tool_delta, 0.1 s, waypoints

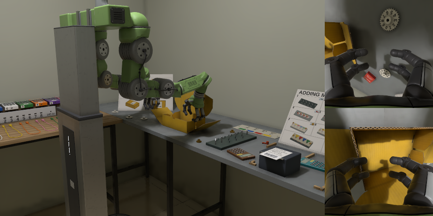R 168 438 1691, -22 93 30, -57 -37 73, 45, tips 18 -31 131, 18 30 131, -18 30 131, -18 -30 131. L -68 445 1987, 25 91 -32, -56 41 72, 45, tips 18 31 130, 18 -30 131, -18 -31 131, -18 31 131. Base. Camera 510, 0 22 98, 100 1 0

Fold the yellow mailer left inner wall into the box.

R502497508498500499502t500496501i500500500m500500500r500496502 L500512531500500500499t500500500i500501500m500501500r500500500 B500500500
